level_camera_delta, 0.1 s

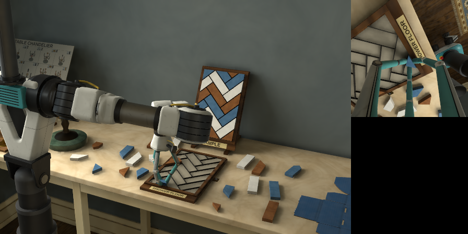R -48 887 1491, 0 100 0, -100 0 -8, 15, tips 0 -14 199, 13 7 199, -11 6 199. Base. Camera 916, 0 38 92, 100 0 0

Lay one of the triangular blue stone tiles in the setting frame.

R500500500500500500502t500499500i500500500m500500500 B500500500
